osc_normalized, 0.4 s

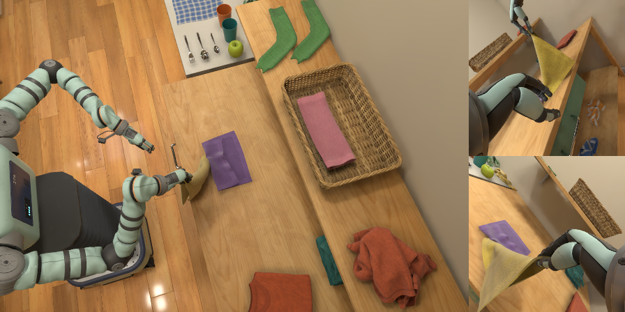R 604 -84 1047, 20 4 -98, 96 21 21, 0, tips 13 32 105, 18 40 105, 7 44 107. L 475 139 916, 23 -21 -95, -71 64 -31, 28, tips 12 -19 105, 18 -59 105, 4 -60 106. Base. Camera 699 -484 2130, 8 37 -93, 96 -29 -4

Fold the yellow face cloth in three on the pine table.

[-0.133, 0.047, 0.001, -0.028, 0.103, 0.008, 1.00, 0.000, 0.000, 0.000, 0.000, 0.000, 0.000, 0.000, 0.000, 0.000, 0.047, -0.018, -0.017, 0.000, 0.000, 0.000, 0.30, 0.000, 0.000, 0.000, 0.000, 0.000, 0.000, 0.000, 0.000, 0.000, 0.000, 0.000, 0.000]
